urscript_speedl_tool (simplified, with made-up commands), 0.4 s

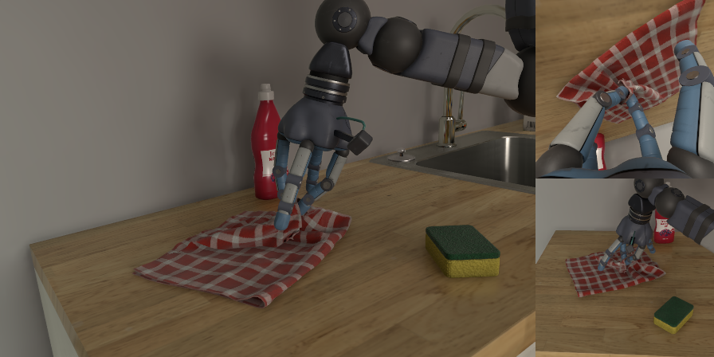R 30 205 618, -28 96 0, -92 -26 29, 0, tips 0 -4 148, 90 0 145, 0 10 150, -99 0 141. Base. Camera 276, -2 26 97, 100 7 0

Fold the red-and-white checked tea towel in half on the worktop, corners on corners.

speedl(in_tool([-0.004, 0.002, -0.001, -0.01, -0.02, 0.12]), a=5)
rq_move(254)
set_thumb([0.000, 0.000, 0.000])
set_index([0.000, 0.000, 0.000])
set_middle([0.000, 0.000, 0.000])
set_ring([0.000, 0.000, 0.000])
set_base([0.000, 0.000, 0.000])
